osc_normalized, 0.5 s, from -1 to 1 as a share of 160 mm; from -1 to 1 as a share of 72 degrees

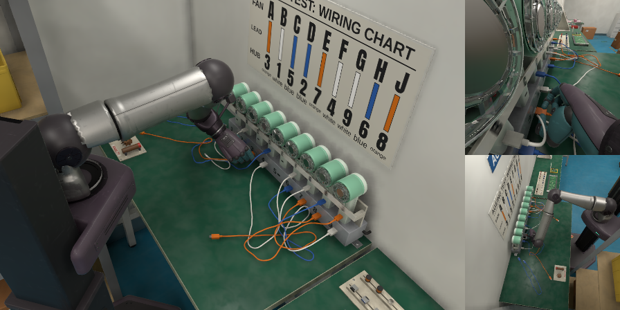R 537 -302 20, 40 -44 -80, -74 -67 0, 3, tips 16 34 106, 18 59 109, 6 45 62, -10 43 55, -22 42 51. Base. Camera -459 -472 901, 73 17 -66, 24 -97 1

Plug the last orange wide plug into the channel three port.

[0.033, -0.031, 0.005, 0.000, 0.000, 0.000, 1.00, 0.000, 0.000, 0.000, 0.000, 0.000, 0.000, 0.000, 0.000, 0.000, 0.000, 0.000, 0.000, 0.000, 0.000, 0.000, 0.000, 0.000, 0.000]
